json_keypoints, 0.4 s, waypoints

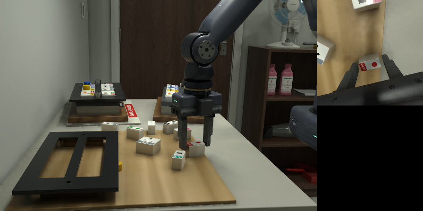R 494 93 41, 0 0 -100, -95 -32 0, 56. Base. Camera 664 823 308, -11 -97 -23, -99 10 2
{"arm": {"points": [493.9, 92.6, 161.3, 529.6, 105.0, 41.3, 457.7, 81.1, 41.3]}, "base": [0.0, 0.0, 0.000]}

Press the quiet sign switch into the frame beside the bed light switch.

{"arm": {"points": [494.0, 92.6, 161.3, 518.5, 101.4, 41.3, 468.5, 84.5, 41.4]}, "base": [-0.1, 0.1, 0.000]}
